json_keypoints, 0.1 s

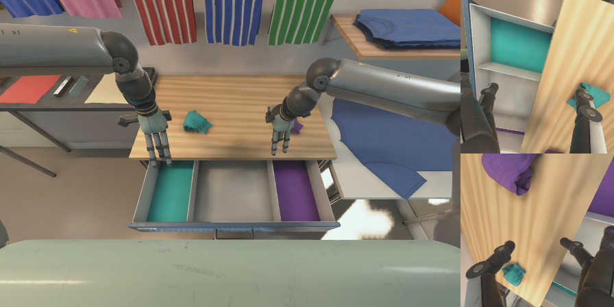R 584 -163 918, 38 12 -92, -89 -24 -39, 76, tips 0 -47 145, 23 102 129, 0 46 146, -23 103 129. L 494 235 952, -1 1 -100, 99 16 -1, 126, tips 0 76 145, 23 -103 129, 0 -74 147, -23 -103 129. Base. Head 0 57. Camera 125 -1 1449, 54 0 -84, 0 -100 0
{"right": {"points": [538.9, -177.8, 1028.3, 626.8, -152.0, 937.0, 541.3, -174.6, 899.1], "thumb": [0.0, -47.4, 145.0], "index": [23.0, 102.2, 129.5], "middle": [0.0, 46.4, 146.4], "ring": [-23.0, 102.5, 129.3]}, "left": {"points": [495.2, 233.8, 1071.6, 566.1, 246.6, 951.0, 422.0, 222.5, 952.2], "thumb": [0.0, 75.7, 145.2], "index": [23.0, -102.7, 129.0], "middle": [0.0, -73.9, 146.9], "ring": [-23.0, -102.8, 128.9]}, "base": [0.0, 0.0, 0.000], "head": [0.001, 1.002]}

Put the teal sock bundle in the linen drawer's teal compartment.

{"right": {"points": [559.3, -192.9, 1030.5, 642.5, -160.8, 935.5, 554.2, -196.5, 900.3], "thumb": [0.0, -49.2, 145.0], "index": [23.0, 101.8, 129.7], "middle": [0.0, 48.1, 146.4], "ring": [-23.0, 102.2, 129.4]}, "left": {"points": [513.0, 226.4, 1064.5, 582.7, 247.4, 944.4, 442.5, 206.4, 944.6], "thumb": [0.0, 75.5, 145.3], "index": [23.0, -102.6, 129.0], "middle": [0.0, -73.8, 147.0], "ring": [-23.0, -102.7, 129.0]}, "base": [0.2, 0.1, 0.000], "head": [0.001, 1.000]}
